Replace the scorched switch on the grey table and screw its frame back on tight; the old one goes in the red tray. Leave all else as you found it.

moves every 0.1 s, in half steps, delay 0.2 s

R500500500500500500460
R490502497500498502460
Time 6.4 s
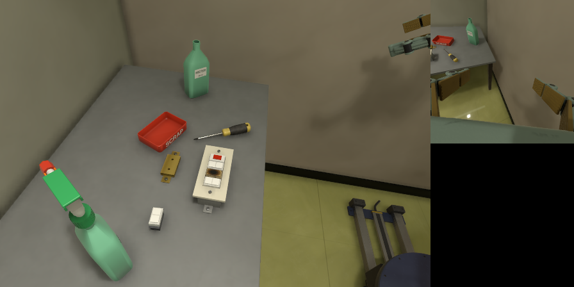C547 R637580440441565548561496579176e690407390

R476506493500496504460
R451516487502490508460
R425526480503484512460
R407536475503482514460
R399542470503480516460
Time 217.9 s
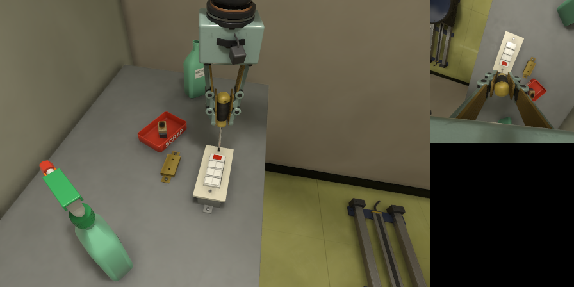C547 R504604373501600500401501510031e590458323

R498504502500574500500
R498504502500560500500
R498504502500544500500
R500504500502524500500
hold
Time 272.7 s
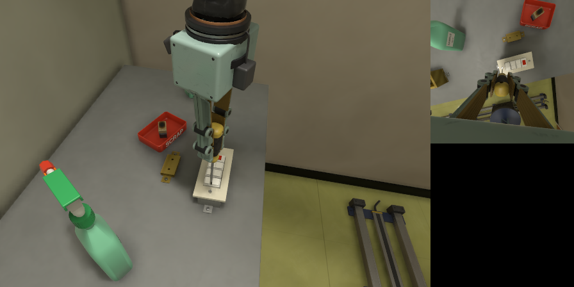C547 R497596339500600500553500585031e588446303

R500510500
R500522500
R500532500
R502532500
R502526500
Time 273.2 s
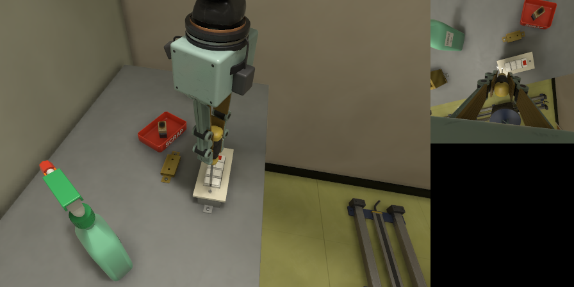C547 R497600339500600500553500585031e586448303

R500516500500504502500
R500508500500520502500
R502504502500540500500
R502504502500558500500
R502502502500572500500
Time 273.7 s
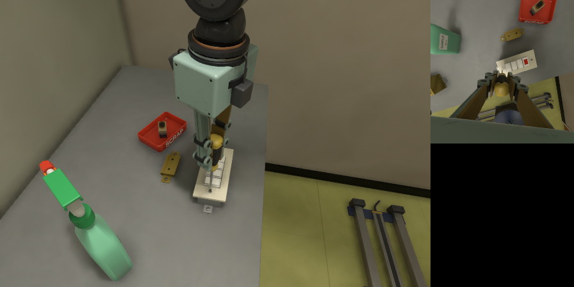C547 R497604339500600499566501576031e586450304

R502502500502578500500
R502502500500578498500
R502502500500578500500
R504502502500578500500
R502502500500578500500
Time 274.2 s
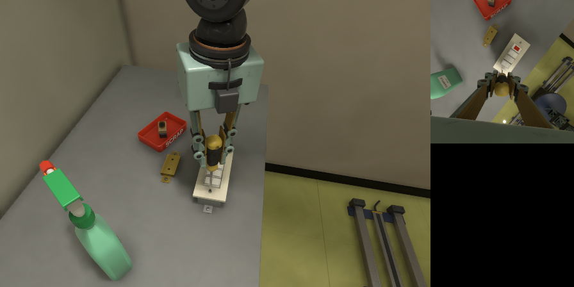C547 R498604339500600500599500514031e586449304

R502502500500576498500
R502502500500576500500
R504502498500578500500
R502502498500578500500
R502502498500576498500
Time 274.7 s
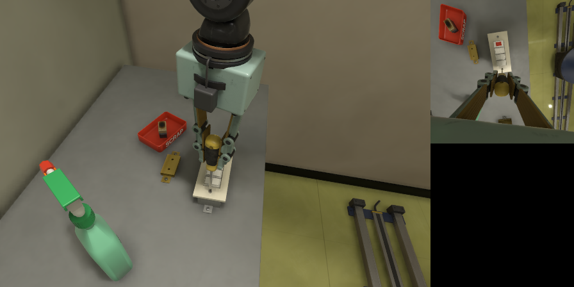C547 R499604339499600500583501444031e586449304

R502502498500576500500
R502502498500578500500
R502502498500578500500
R500502498500576498500
R500502496500576498500
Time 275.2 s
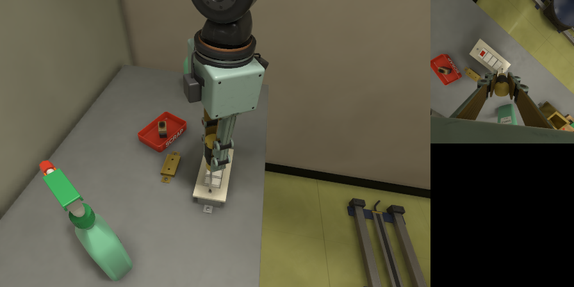C547 R499604339499600500524500403031e587448303

R500502496500578500500
R500502496500578500500
R498502498500578500500
R498502498500576500500
R498502498500576500500
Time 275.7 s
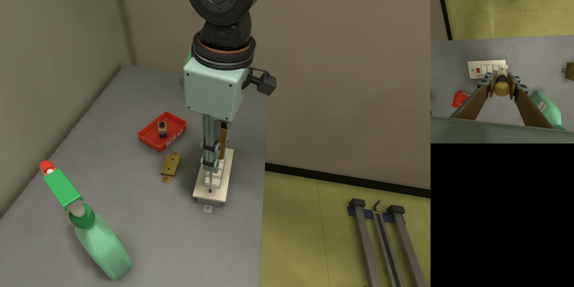C547 R499604338500600501452501412031e586448303

R498502500500578500500
R498502500498578500500
R498502500500578500500
R498502500500578500500
R496502500500578500500
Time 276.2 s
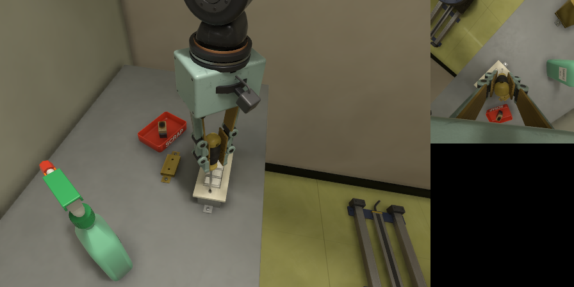C547 R498604337500600500406500467031e586449303

R498502500500578500500
R498502500500578500500
R498502502500574500500
R498502502500560500500
R498502502500544500500
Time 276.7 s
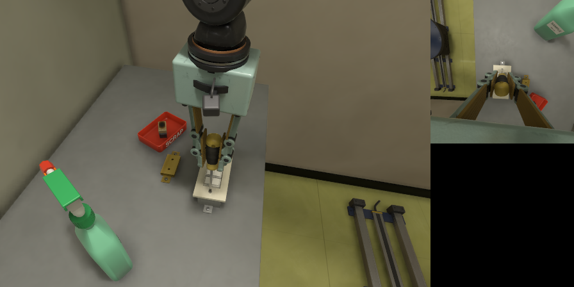C547 R497604337500600500408500538031e585449303

R498502500500524500500
R500502500
hold
hold
R500498500
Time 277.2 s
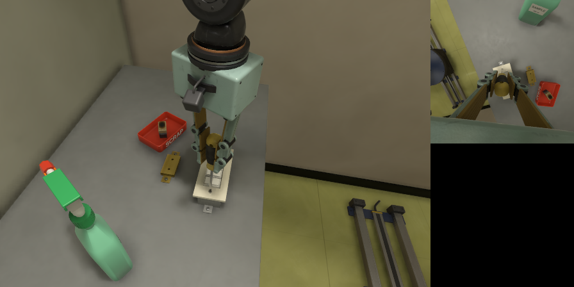C547 R497604337500600500418500557031e585449303

R500494500500496500500
R500486500500484500500
R500482500500470498500
R502486500500448498500
R502492500500430500500
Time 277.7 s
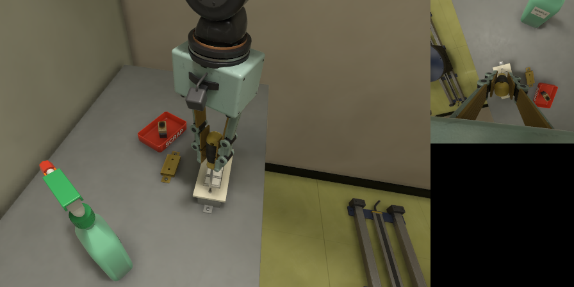C547 R497602337500600500412500547031e586448302

R502494500500422500500
R502492500500422500500
R504492500500422500500
R504492500500422500500
R502492500500422500500
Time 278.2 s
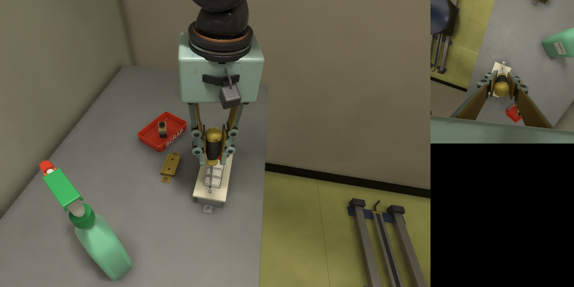C547 R498600337500600500402500478031e587446302

R502492502500422498500
R504492502500422498500
R502494502500422500500
R502494502500422500500
R502492504500422500500
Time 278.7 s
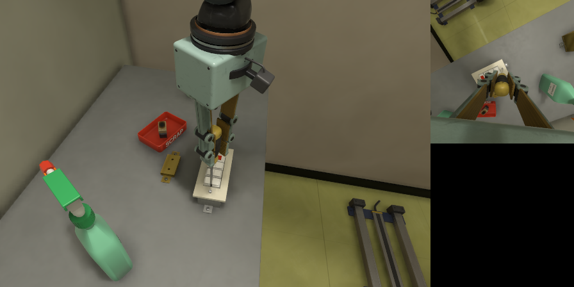C547 R499598338500600500443501418031e588445302

R500492504500422500500
R500492504500422500500
R500496502500422500500
R500496502500422500500
R498498502500422500500
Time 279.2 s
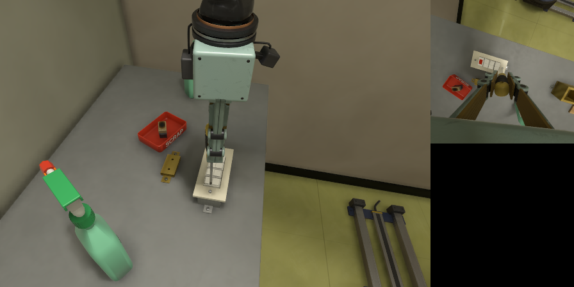C547 R499597339500600500514500401031e589444302

R498500502500422500500
R498500502500422500500
R498500502500422500500
R498498502500422500500
R498500502500422500500
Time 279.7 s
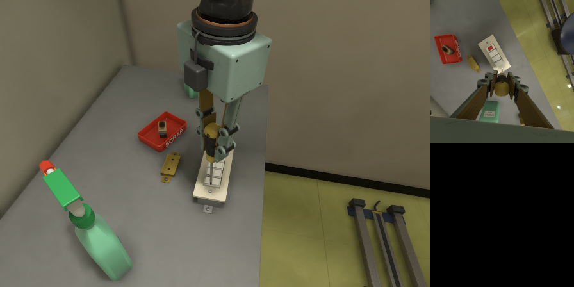C547 R499596339500600500577500436031e589444303

R498498502500422500500
R496500502500422502500
R496500500500422500500
R498500500500420500500
R498500498500420500500
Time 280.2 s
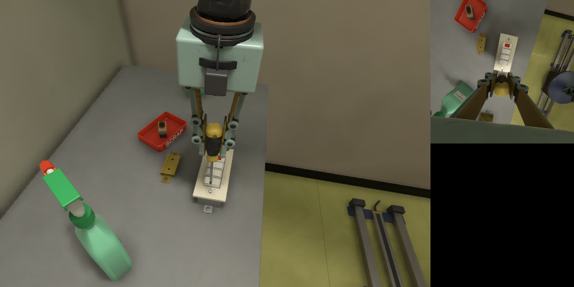C547 R498596340500600500600500506031e588445303

R498500498500422500500
R496498498500422500500
R498498498500424500500
R498500498500438500500
R498500498500456500500
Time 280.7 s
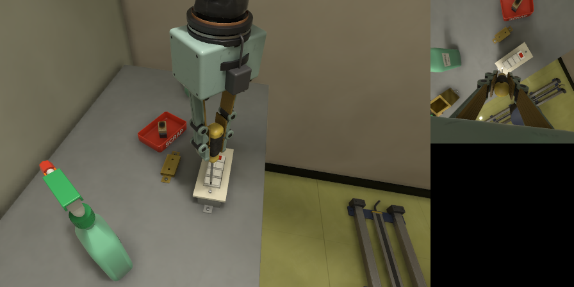C547 R497596339500600500570500572031e588446303

R500500500500476500500
hold
hold
hold
R500510500
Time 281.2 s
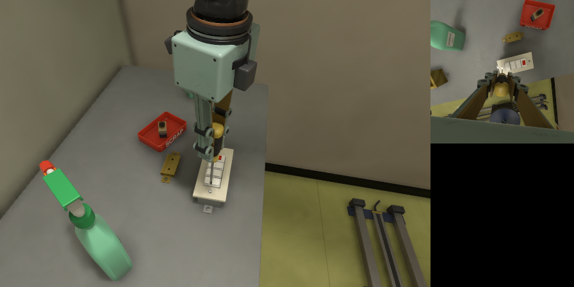C547 R497596339500600500553500585031e588446303

R500522498
R500532498
R500532498
R500526500
R500518500500504500500
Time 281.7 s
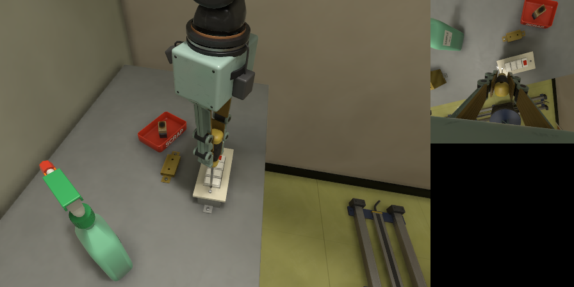C547 R497602339500600500553500585031e586449303

R500506502500520500500
R502504502500540500500
R502502502498558500500
R502502502500572502500
R504502502500578500500
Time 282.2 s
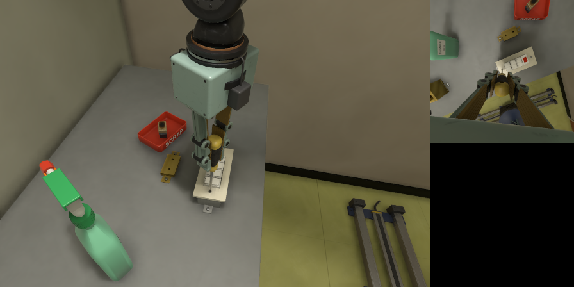C547 R497604339500600500574500567031e585450304

R502502500500578500500
R502502500500578500500
R502502500500578500500
R502502500500576500500
R502502500498578500500
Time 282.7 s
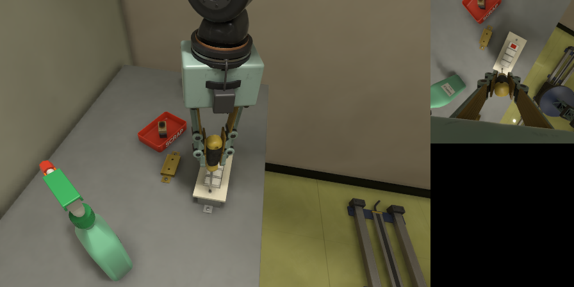C547 R498604339499600500600501499031e586449304

R502502500500578500500
R502502498500578500500
R502502498500576500500
R502502498500576500500
R502502498498578500500
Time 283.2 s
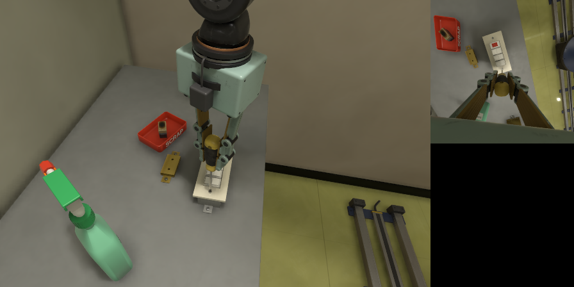C547 R499605339499600501574501433031e586448303

R502502498500578500500
R502502498500576500500
R500502496500576498500
R500502498500578498500
R500502496500578500500
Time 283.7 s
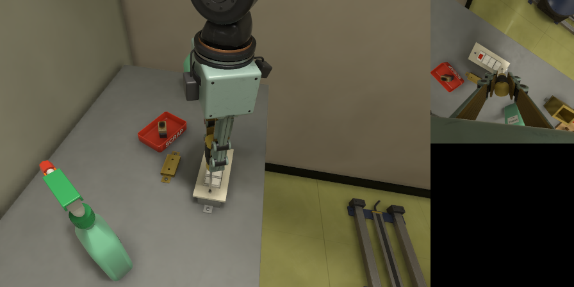C547 R499605338500600500510500401031e586448303

R500502498500578500500
R498502498498578500500
R498502498500578500500
R500502498500576500500
R498502498500576500500
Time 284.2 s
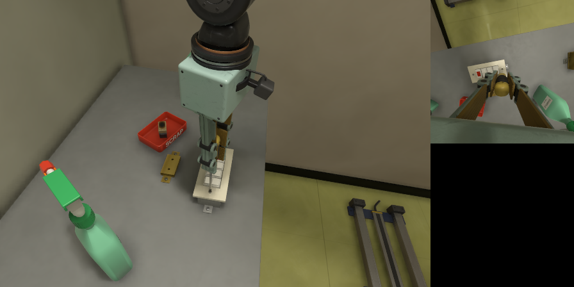C547 R499605337500600500440500420031e586448303

R498502500498578500500
R498502500498578500500
R498502500500578500500
R496502500500578500500
R496502500500578498500
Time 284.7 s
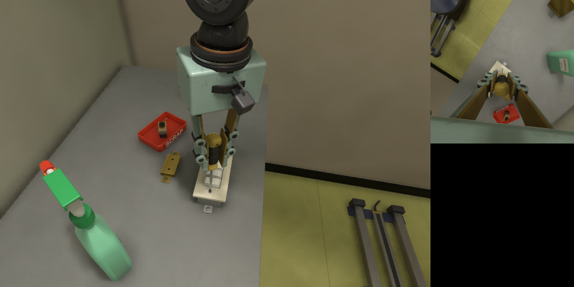C547 R498605337500600500402500481031e586449303

R496502502500578500500
R498502500500576500500
R500502502500562500500
R498502502500542500500
R500502500500522500500
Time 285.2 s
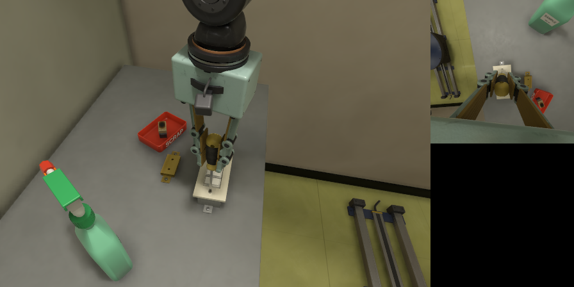C547 R497605337500600500412500548031e585450303

R500502500
hold
hold
R500498500500500500500
R500492500500498500500
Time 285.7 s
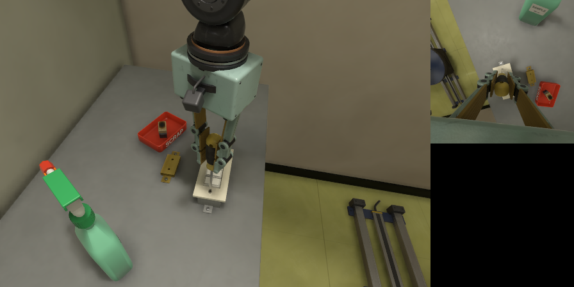C547 R497605337500600500417501556031e585450303

R500486500500484500500
R500484500500468500500
R502488498500448500500
R504492498500430498500
R504492500500422498500
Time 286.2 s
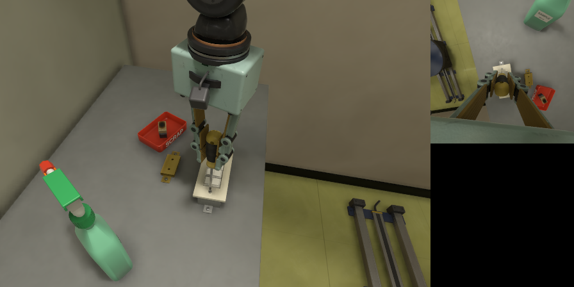C547 R497602337500600500407500536031e586448302

R502492500500422500500
R502492500500422500500
R502492502500422500500
R502492502500422500500
R504492502500422500500
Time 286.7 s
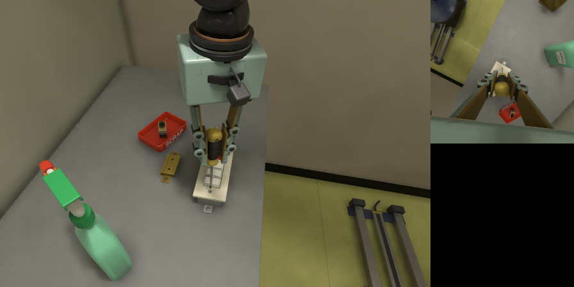C547 R498600337501600500407501464031e587446302

R502492502500422500500
R502492502500422500500
R502494502500422500500
R502494502500422500500
R502494504500420500500
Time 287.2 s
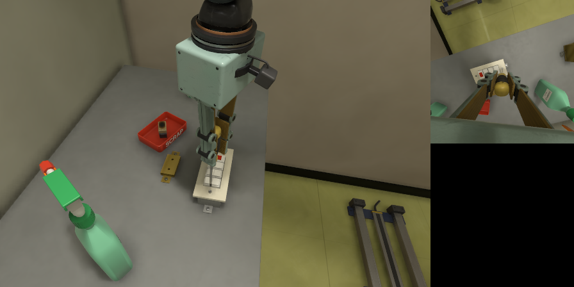C547 R499598338500600500456500410031e588445302

R502492504500422500500
R500494502500422500500
R498496502500422500500
R498498502500422500500
R498500502500422500500
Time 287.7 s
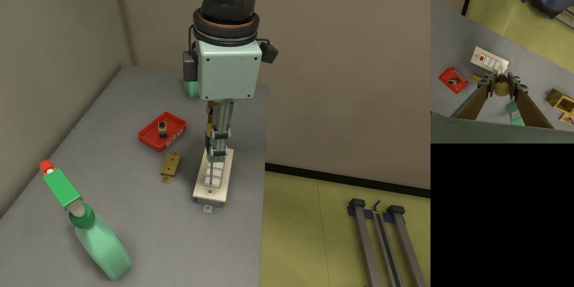C547 R499597339500600500529500404031e589444302

R498500502500422500500
R498500502500422500500
R498498502500422500500
R498500502500422500500
R498500502500422500500
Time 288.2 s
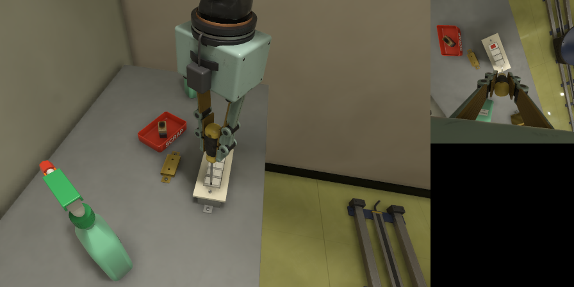C547 R498596339500600500586500449031e588445303

R496500502500422502500
R496498500500422502500
R498498500500420500500
R498500498500420500500
R498500498500422500500
